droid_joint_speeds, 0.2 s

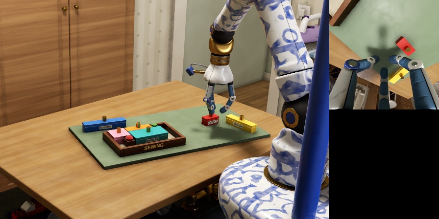R joints 7 27 -18 106 11 49 53, 473 -163 93, -1 1 -100, 10 -100 -1, 24, tips 0 -20 147, 18 10 146, -18 10 146. Torso joints 528. Base. Camera -575 1094 720, 66 -65 -37, -69 -72 4

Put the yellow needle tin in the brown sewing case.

[0.50, 0.07, -0.03, -0.10, 0.02, 0.03, -0.70, 0.83, 0.000, 0.000, 0.000, 0.000, 0.000, 0.000, 0.000, 0.000, 0.000, 0.000, 0.000, 0.000, 0.00]
